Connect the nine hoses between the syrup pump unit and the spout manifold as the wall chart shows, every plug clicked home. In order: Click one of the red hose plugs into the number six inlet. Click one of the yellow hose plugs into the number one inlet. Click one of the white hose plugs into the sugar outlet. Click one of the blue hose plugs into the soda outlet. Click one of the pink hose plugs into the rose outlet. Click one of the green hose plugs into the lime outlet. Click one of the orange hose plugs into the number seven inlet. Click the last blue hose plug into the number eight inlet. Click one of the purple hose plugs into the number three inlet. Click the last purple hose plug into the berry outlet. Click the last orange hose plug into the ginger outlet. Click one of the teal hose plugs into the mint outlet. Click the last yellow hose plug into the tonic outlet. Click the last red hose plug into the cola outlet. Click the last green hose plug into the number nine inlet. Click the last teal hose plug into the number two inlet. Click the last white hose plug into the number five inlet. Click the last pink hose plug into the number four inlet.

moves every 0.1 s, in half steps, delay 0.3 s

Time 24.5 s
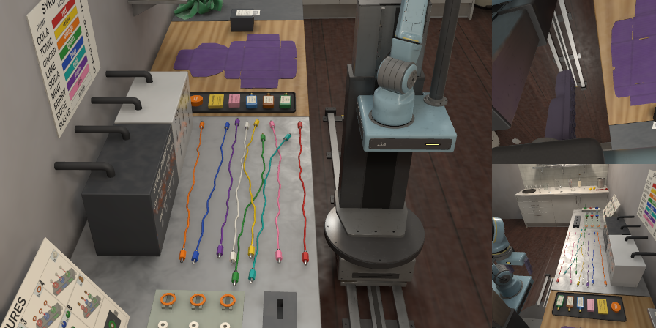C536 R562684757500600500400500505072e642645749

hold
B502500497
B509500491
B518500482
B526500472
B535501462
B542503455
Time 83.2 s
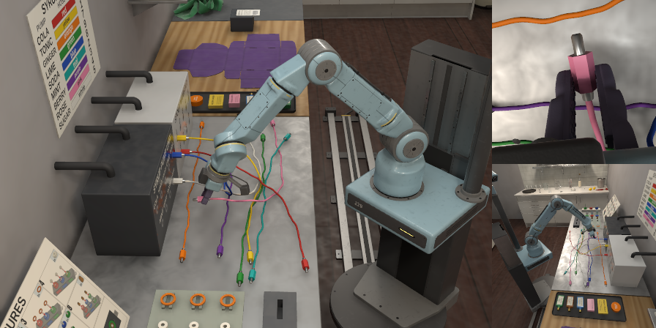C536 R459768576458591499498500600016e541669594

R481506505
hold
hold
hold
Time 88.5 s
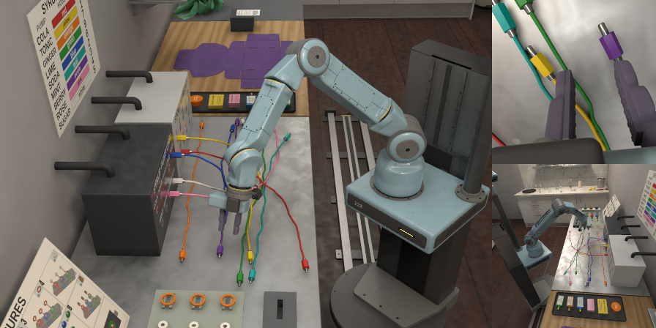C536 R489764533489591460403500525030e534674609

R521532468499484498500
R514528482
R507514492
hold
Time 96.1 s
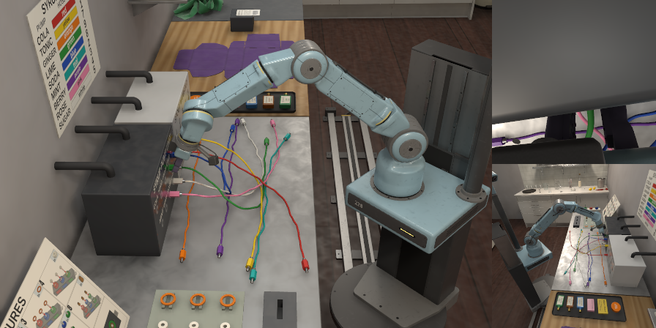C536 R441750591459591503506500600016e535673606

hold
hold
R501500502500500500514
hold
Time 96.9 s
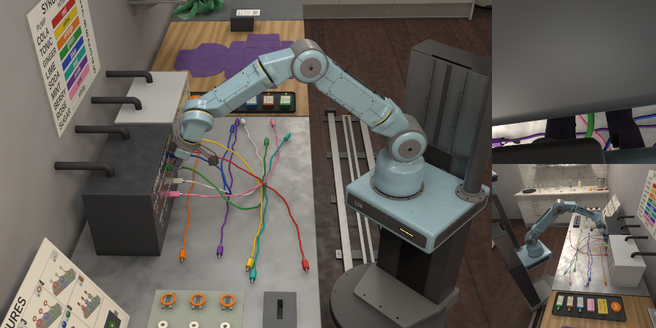C536 R441750591458591502505500600029e535672606

R523468497500502500500
R545456503500510500500e542458505
R560456519497518500500e556448507
R556470553496526501500e553454512
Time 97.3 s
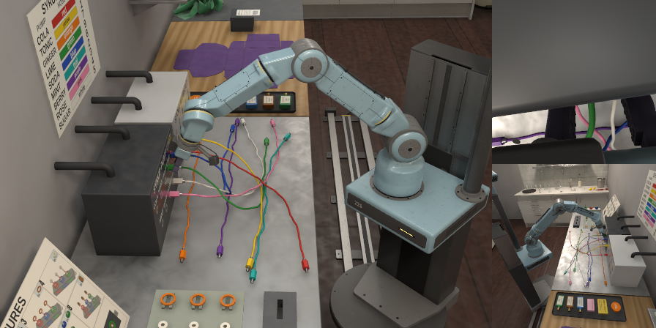C536 R443747591458591502506500600030e538669606

R539488586496534501500
R521502605496538501500
R513506609496538501500
R509510607494538502500
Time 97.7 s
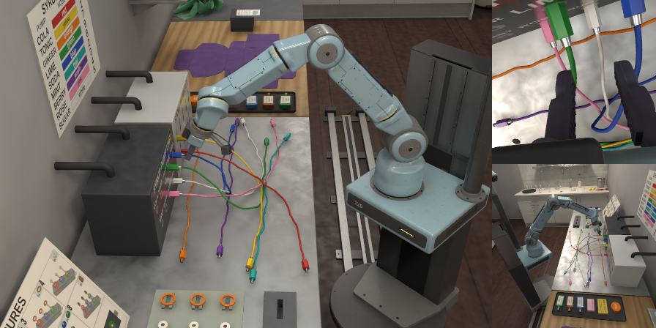C536 R453741598458590507521502598030e548660609

R507512611494540502500
R507512611496538501500
R507512611497538502500
R506512609495538504500
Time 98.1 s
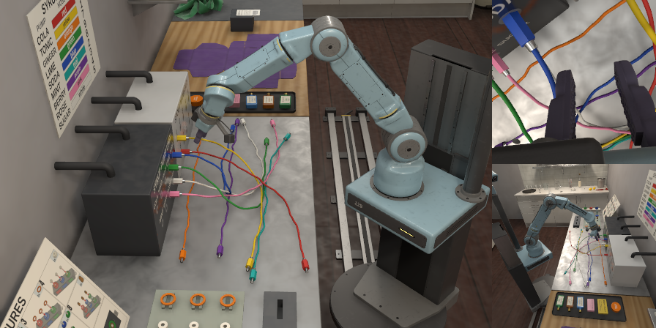C536 R456742624460590516551507586030e549659614

R508510608495538504500
R509510609498538504500
R509512609498538504500
R506514609496538505500
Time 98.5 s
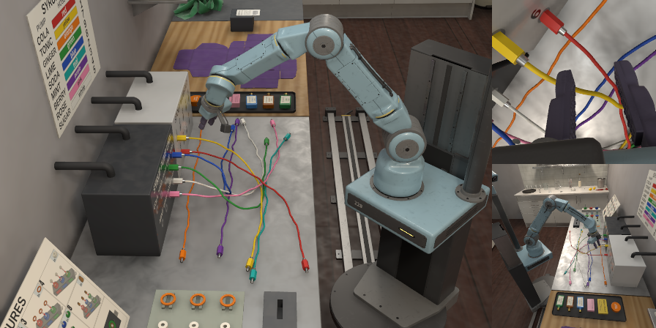C536 R458745645464590523570511570030e547661620

R504516610496538505500
R498524602498536504500
R491536593499536506500e463544537
R480550579499534506500
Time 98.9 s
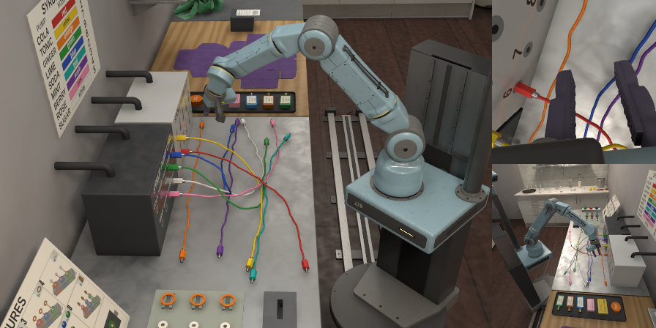C536 R460748669468590530587515547030e542666628

R472558562499532506500
R463566537500530503500
R461564518500526503500
R464556505500516503500
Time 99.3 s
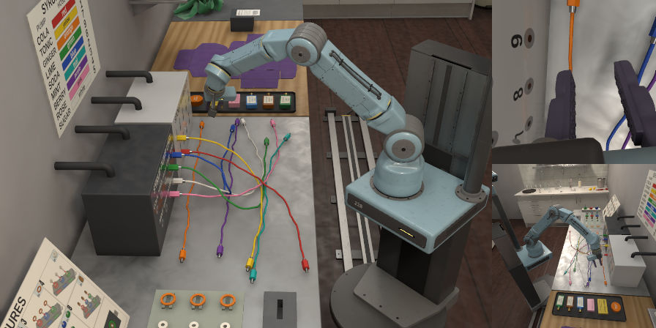C536 R457756688474589537596519522030e533677634

R474542502501508502500
R487522503
R494508499
hold
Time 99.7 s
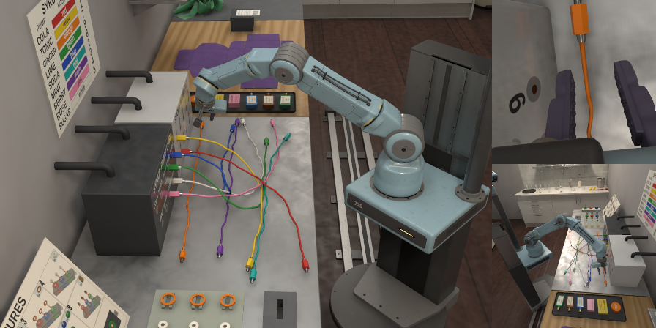C536 R449769692479589540598520506030e524691635

hold
R498508514500498500494
R499516528
R498526537
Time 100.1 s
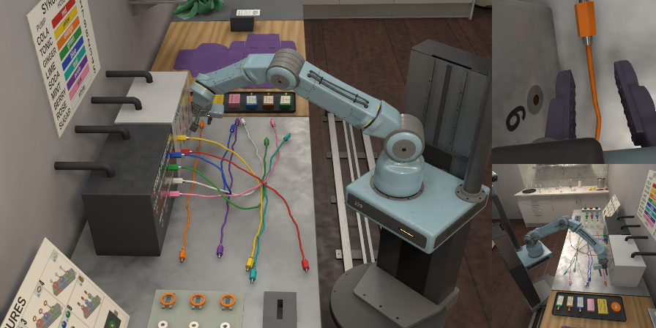C536 R448771692479589541598520506030e523692634

R496526531498500501500
R497524525
R496522518
R495520509
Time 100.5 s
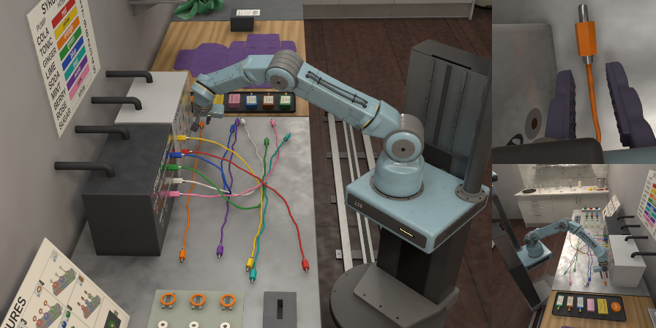C536 R447775698479589541598521507024e522697640

R496520505
R501512502501500494500
R506504501501500492500
R510504500500500487500
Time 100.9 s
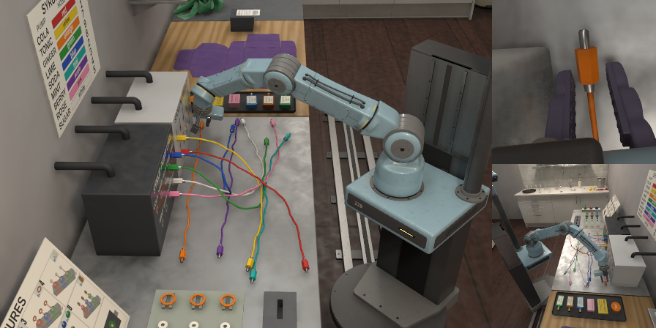C536 R447780701478589540598521506024e521701642

R513504500501500484500
R512506499502500486500
R509504498501500489500
hold
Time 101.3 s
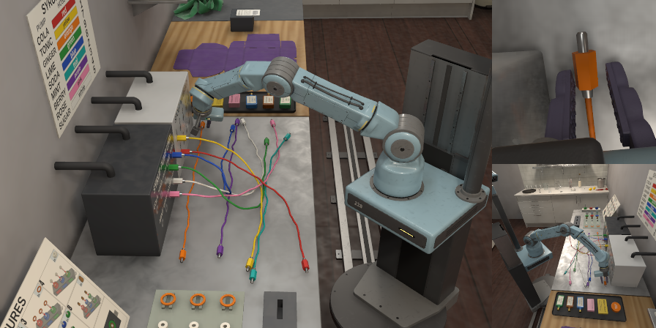C536 R448781701486590541599512506024e519703642

hold
hold
R500500500500500500476
hold
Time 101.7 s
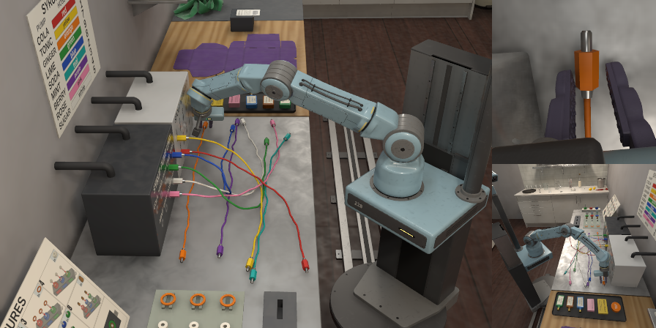C536 R449781701491591541600507507024e519705642

hold
hold
hold
hold
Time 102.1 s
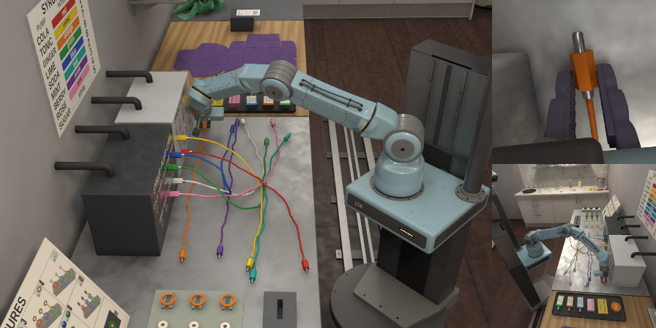C536 R449781701491591541600507507016e519705642

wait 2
R510480500500498500500
R522460498500494500500
R529446498500482500500
R529448498500472497500
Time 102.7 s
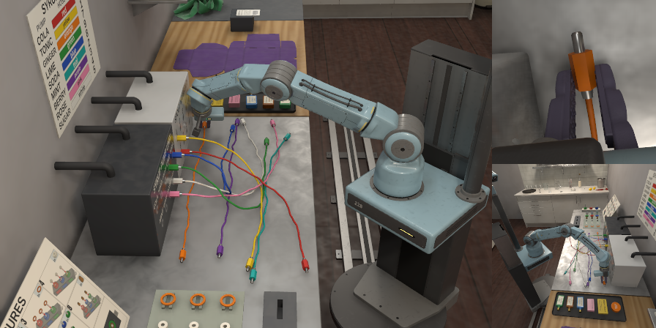C536 R450780701491591541600507507016e519703641

R530446497500468497500
R531444494500466497500
R531446488502464499500
R530452480502464499500
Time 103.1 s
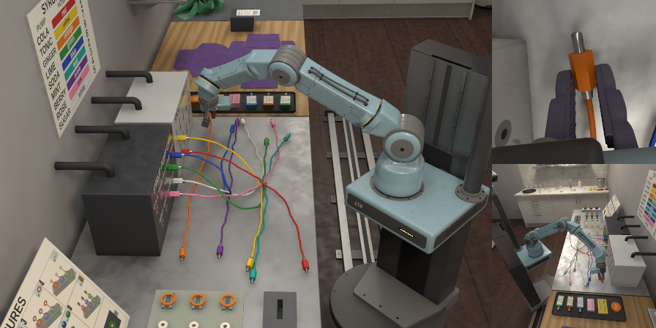C536 R456769701484591539597506525016e527688641

R525460463500464497500
R521470451500464497500
R513486442499464498500
R508500438500464500500
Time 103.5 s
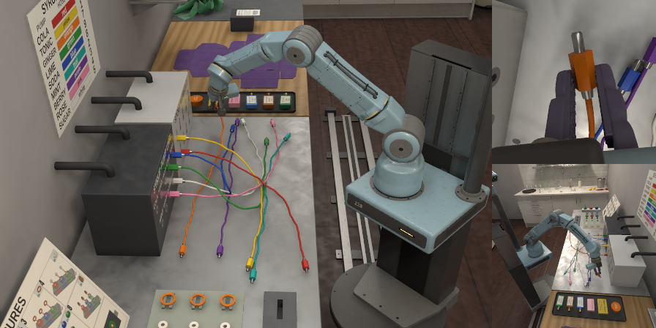C536 R463758696475591534586505550016e538675642

R504508436502464499500
R501512436502464499500
R501514436502464499500
R501514439500466500500
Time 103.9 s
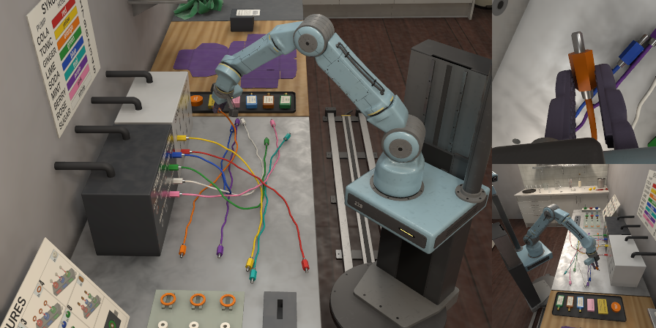C536 R465757683468591527570503572016e544668640

R500512437500466500500
R500514437502464499500
R500516437502464499500
R498516438502464499500
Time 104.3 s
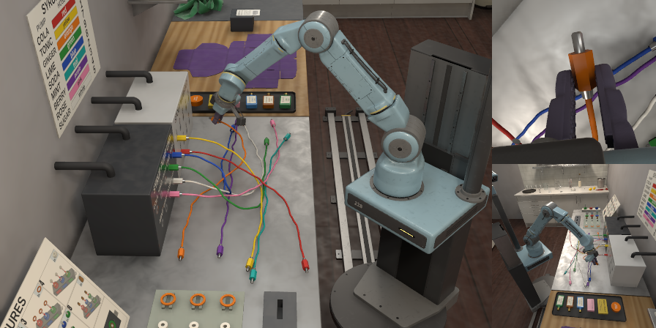C536 R465760669462591519548502588016e547665640

R489516443502464499500
R481522449500464500500
R468526459500470500500e480526526
R461524469500476500500
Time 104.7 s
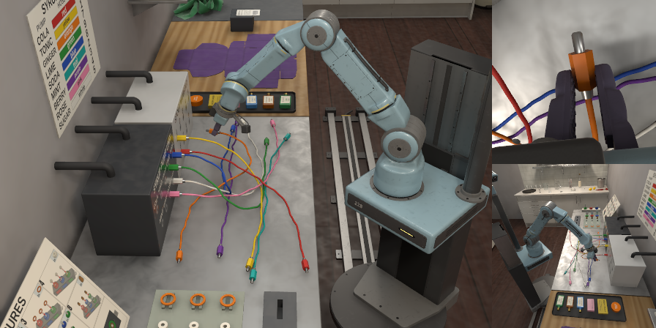C536 R464764656459591509523500597016e547666641

R461522482500486500500
R470516493
R483508498
R494502499
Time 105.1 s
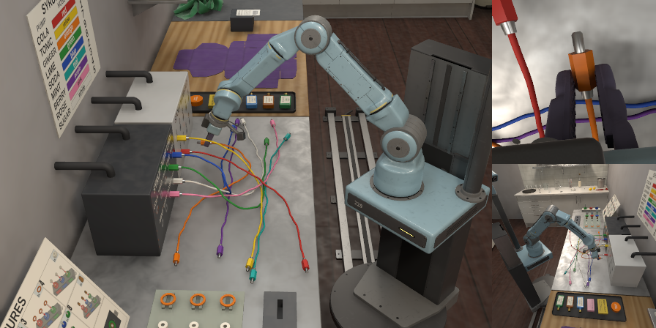C536 R456769649458591502505500600016e542672645

hold
hold
R491498512500498500500
R483494521
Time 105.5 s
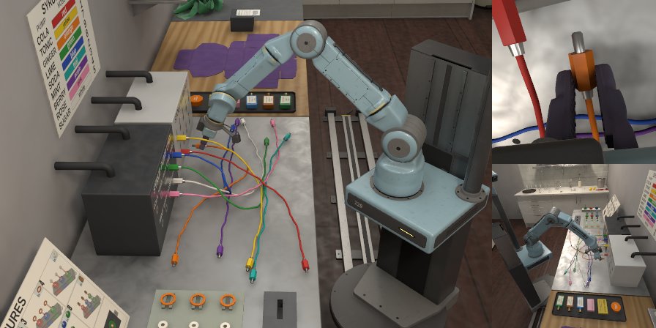C536 R454770649458591502505500600016e540673645

R478496524
R479496519500498500500
R480496513
R481498505
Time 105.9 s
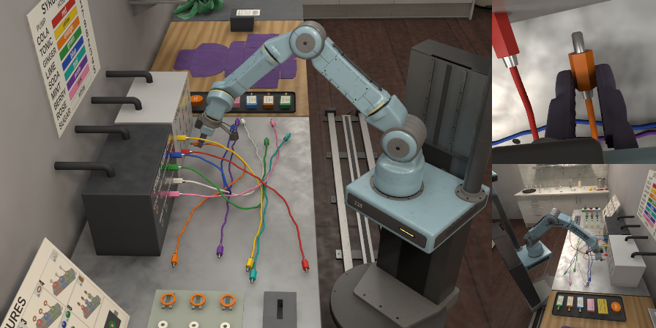C536 R451769652458591501504500600016e539676648

R480500500
R481500502
R484500502
R480500500
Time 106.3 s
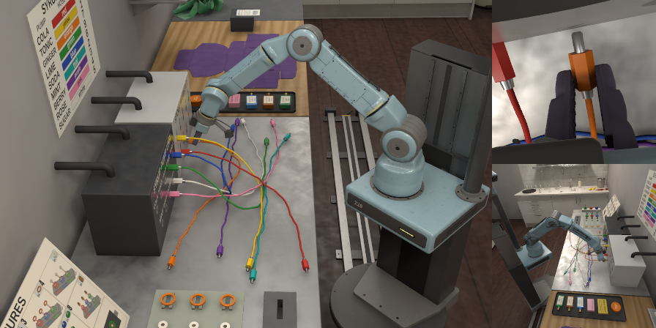C536 R446769654458591501503500600016e537679649

R477500500
R476500501
R477500500
R487500500
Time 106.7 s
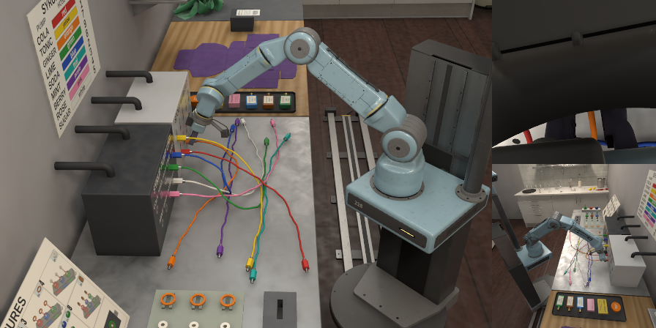C536 R444769654459591501504500600016e535681649

R494500499
R500500500
R502500499
hold
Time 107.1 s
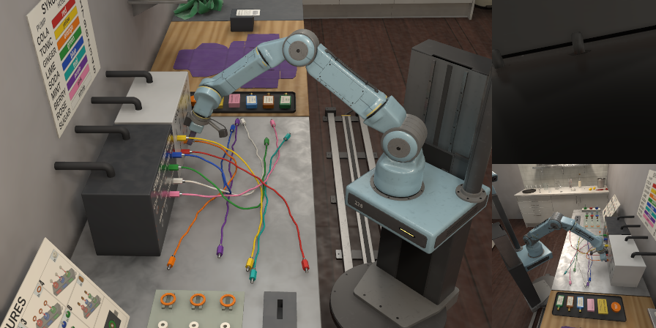C536 R443769654459591501504500600016e535681649

hold
R502500499500500500514
hold
hold
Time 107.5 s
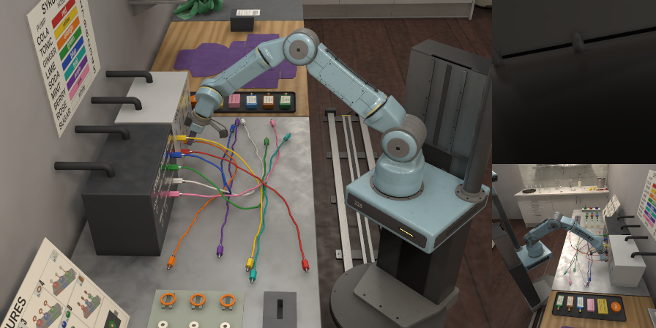C536 R443769654458591501503500600016e535681649

hold
R504490499
R514476495
R526468495500506500500
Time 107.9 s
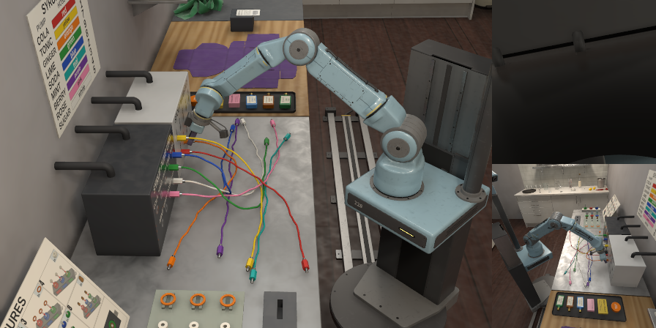C536 R443769654458591501503500600030e535681649

R540468499500516500500
R542474503500524500500
R535482506500532500500
R527490512500536500500
